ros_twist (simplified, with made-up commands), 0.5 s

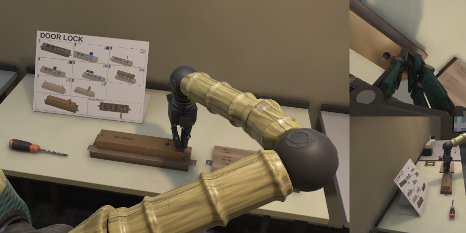R 650 -331 86, 2 0 -100, 47 -89 1, 13. Base. Camera -261 -536 910, 76 19 -62, 28 -96 5

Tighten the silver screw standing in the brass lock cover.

twist: {linear: {x: 0.001, y: -0.008, z: 0.000}, angular: {x: 0.00, y: 0.00, z: -0.83}}
gripper: {position: 0.000}
cmd_vel: {linear: {x: 0.000, y: 0.000}, angular: {z: 0.000}}
